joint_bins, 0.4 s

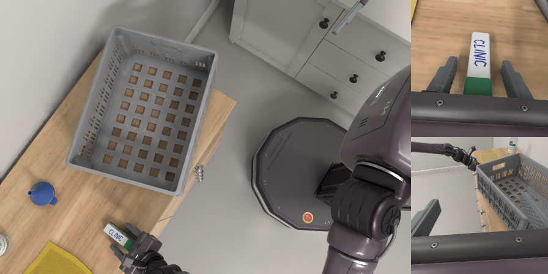R joints 36 68 -1 137 -53 34 -90, 360 -71 1188, 13 94 -32, 99 -12 3, 110. L joints 130 115 -145 92 -23 4 -113, 478 588 826, 80 1 -60, 1 -100 0, 60. Torso joints 673. Camera 337 385 1876, 10 -15 -98, -84 -55 1

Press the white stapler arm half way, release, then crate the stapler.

128 128 128 128 128 128 128 255 128 128 128 128 128 128 128 54 128
